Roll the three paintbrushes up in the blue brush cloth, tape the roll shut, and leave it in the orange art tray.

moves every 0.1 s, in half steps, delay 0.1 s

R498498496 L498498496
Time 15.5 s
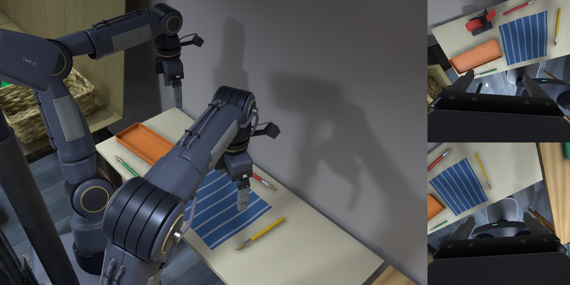C541 R514674410500600500531500405110e478611340 L476669501500600500531500405110e412613456

B501502505
B502506518
R498500501 B503512535
B504518551
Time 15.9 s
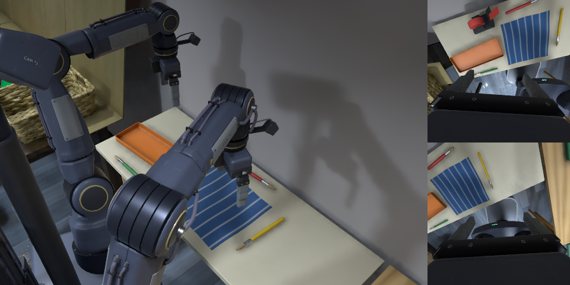C541 R512674416500600500535500406110e480611345 L470669505500600500535500406110e408613457

B505522564
B506524569
L498498499 B506524570
B506522564
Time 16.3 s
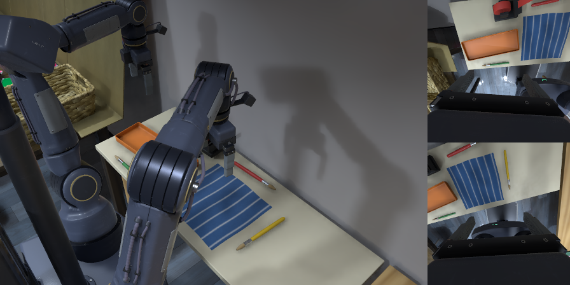C541 R502674442500600500552500415110e484611366 L444669521500600500552500415110e392613462

B504518553
B503513539
B502507520
hold
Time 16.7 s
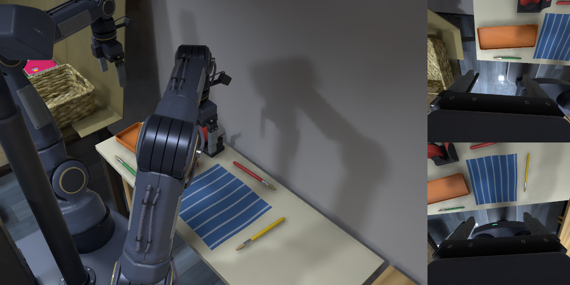C541 R493674456500600500562500422110e484611378 L426669528500600500562500421110e382613464

hold
hold
hold
hold
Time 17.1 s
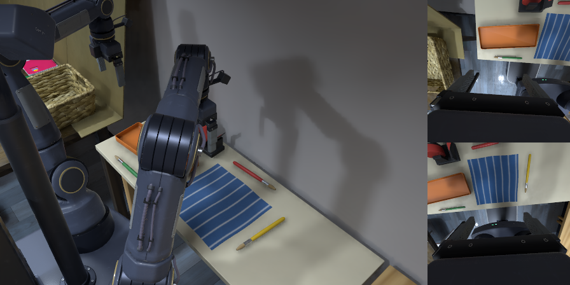C541 R493674456500600500562500421110e484611378 L426669528500600500562500421110e382613464

hold
hold
E488502
E462505
E427509
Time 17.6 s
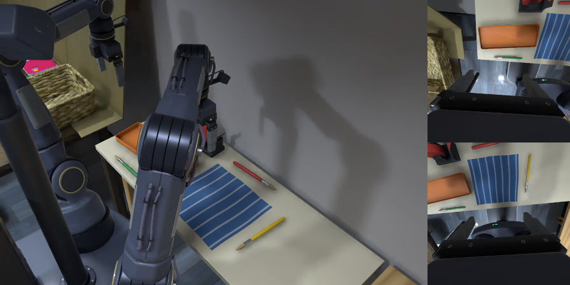C541 R493674456500600500562500421110e484611378 L426669528500600500562500421110e382613464

E396513
E380515
E382515
E405512
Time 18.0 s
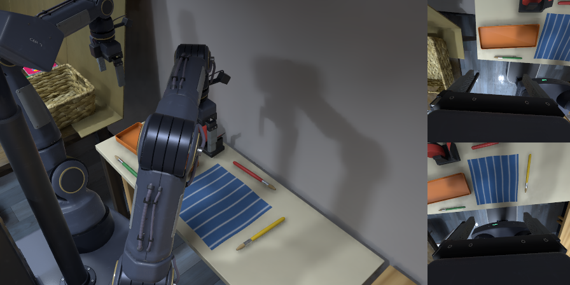C541 R493674456500600500562500421110e484611378 L427669528500600500562500421110e382613464

E440507
hold
hold
hold
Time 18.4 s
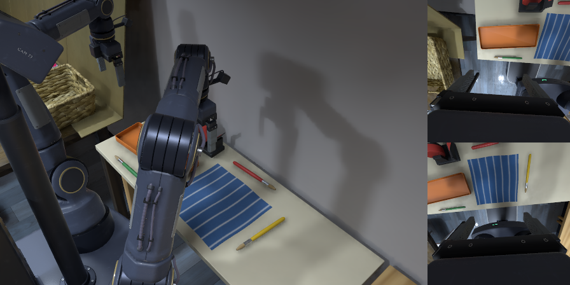C541 R493674456500600500562500421110e484611378 L426669528500600500562500421110e382613464

hold
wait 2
R515522511500482500460 L502526490500518500460
R533548527500464497460 L504554483500536500460
R548572543499448496460 L505578476500548500460
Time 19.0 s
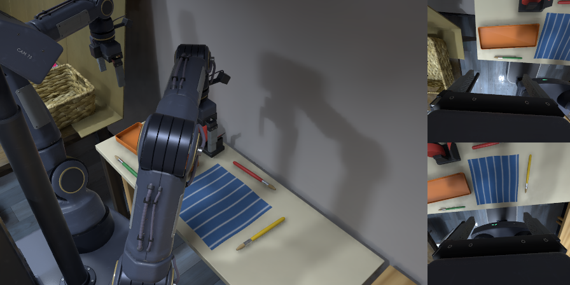C541 R495677458500600500568500427110e486612382 L427673527500600500555500417110e382613463

R556584552500440494460 L505588473500556500500
R560588554502436496460 L505592473501560499460
R561588552502434496469 L505592473501560499465
R560590554502434496500 L506594471501560499500
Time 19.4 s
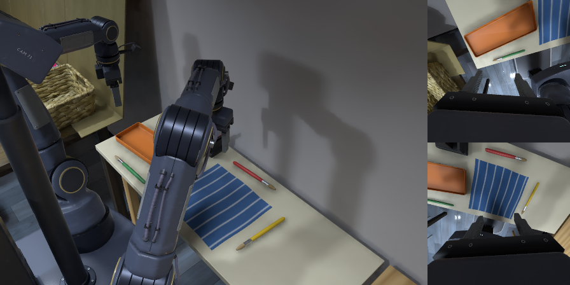C541 R507694468503600500592497461054e493619395 L428691523500600500519500402070e381613463

R558590555500434494500 L506592471500560500500
R561590555502432493500 L506594471500560500500
R563590557503432494500 L505594473500560500500
R561588555502434496500 L505590473500558500500
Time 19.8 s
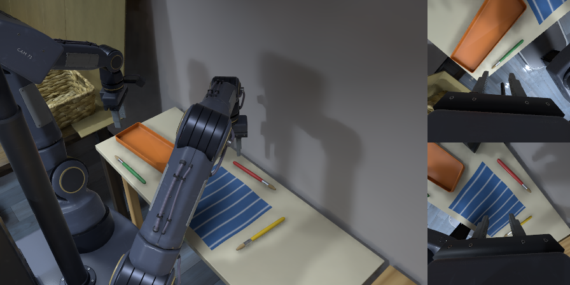C541 R521715481506600502599494513045e502630407 L429713517500600500472499404045e385613467

R560590556500434494500 L507592472501560499500
R556584555503438494500 L505590473501558499500
R554582551503440494500 L504588472500556500500
R545566540502450496500 L504570478500546500500
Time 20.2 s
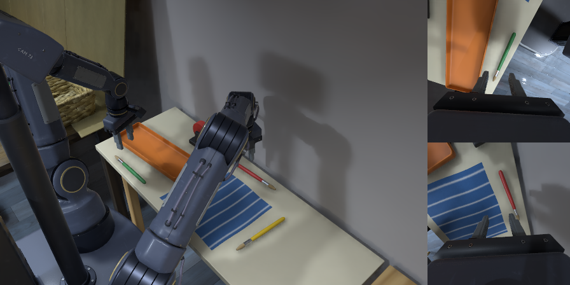C541 R531731491507600505586491550045e511646418 L430730512500600500439500421045e393615476

R533548530502464496500 L504552483501534499500
R516520515501482499500 L502526490501518499500
R506504503501494499500
R500498497
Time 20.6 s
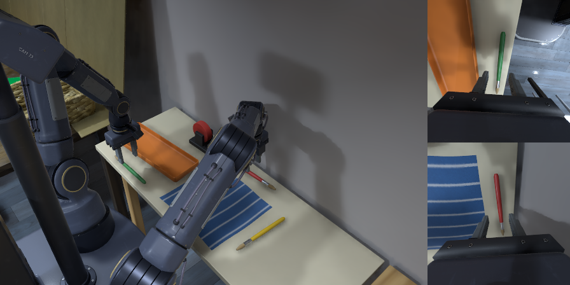C541 R537739496507600507573490567045e514653421 L431740510500600500424500435045e396617481

L500498497500500500500
R500502497500500500497 L500502497500500500497
R503520500501500499500 L497520497
R504540502 L496540496
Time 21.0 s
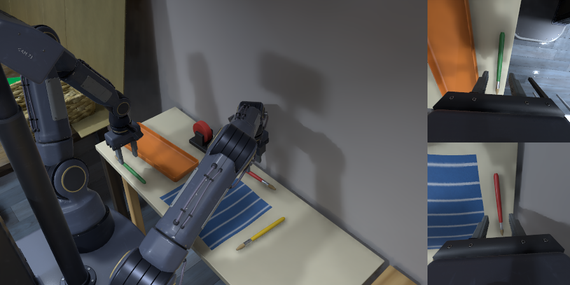C541 R537740496508599507573489568045e514654421 L431741510500600500424500435045e397617482

R504550502501498499500 L496550496
R504546502501498499500 L497546497501500501497
R504538502501498499497 L499538496
R503532500501500499500 L499532496501500499497
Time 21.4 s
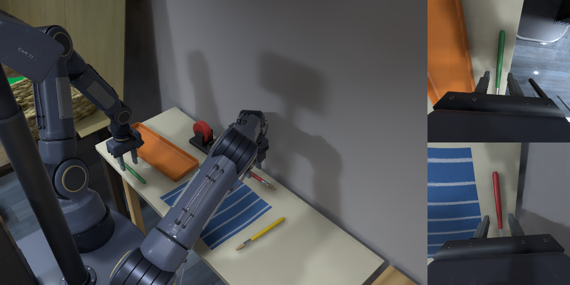C541 R538749497508599508572488568039e515659424 L430750509499600500424499435039e404621489

R501518499501500499497 L499520496
R500506497 L499506499500500500497
R500502497500500500497
L501500499500500500497
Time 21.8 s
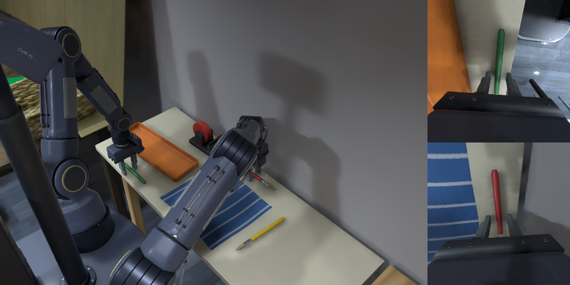C541 R538753497509599508572488568033e515660424 L430753509500600500424500435033e406622491

R501502499500500500497
L501500499500500500497
R501502499500500500497
L499500499500500500497
